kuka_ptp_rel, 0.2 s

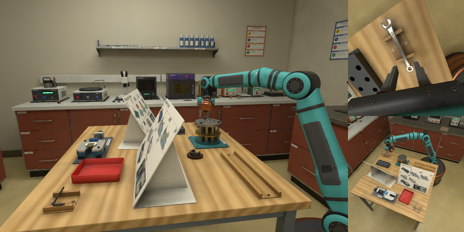R joints 62 19 78 1 76 -137, 450 -722 937, 7 -10 -99, -96 25 -9, 39. Base. Camera 869 603 1262, -16 -96 -23, -99 16 0

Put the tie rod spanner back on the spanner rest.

PTP_REL {A1 -1.25, A2 -5.78, A3 6.28, A4 -0.07, A5 -4.76, A6 16.00}
GRIP(42.1)
